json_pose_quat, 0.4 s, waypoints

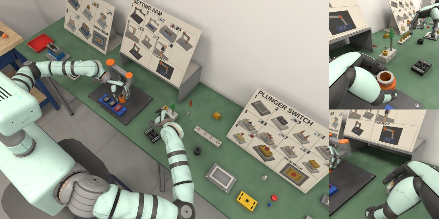R 460 -133 145, -17 67 -72, 97 25 0, 35, tips 13 7 105, 12 72 106, 5 36 62. L 453 76 117, -38 -57 -72, -83 56 0, 24, tips 12 -21 104, 20 -56 105, 5 -60 105. Base. Camera 66 -523 1089, 41 34 -85, 63 -77 0
{"right": {"position": [0.460, -0.133, 0.145], "rotation": [0.294, -0.567, -0.735, -0.230], "gripper": 0.035, "thumb": [0.013, 0.007, 0.105], "index": [0.012, 0.072, 0.106], "middle": [0.005, 0.036, 0.062]}, "left": {"position": [0.453, 0.076, 0.117], "rotation": [0.328, 0.437, -0.819, 0.176], "gripper": 0.024, "thumb": [0.012, -0.021, 0.104], "index": [0.020, -0.056, 0.105], "middle": [0.005, -0.060, 0.105]}, "base": [0.000, 0.000, 0.000]}

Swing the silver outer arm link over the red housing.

{"right": {"position": [0.460, -0.132, 0.145], "thumb": [0.013, 0.006, 0.105], "index": [0.013, 0.073, 0.106], "middle": [0.005, 0.036, 0.061]}, "left": {"position": [0.437, 0.097, 0.117], "rotation": [0.343, 0.359, -0.856, 0.145], "gripper": 0.009, "thumb": [0.016, -0.051, 0.092], "index": [0.017, -0.039, 0.099], "middle": [0.005, -0.045, 0.099]}}
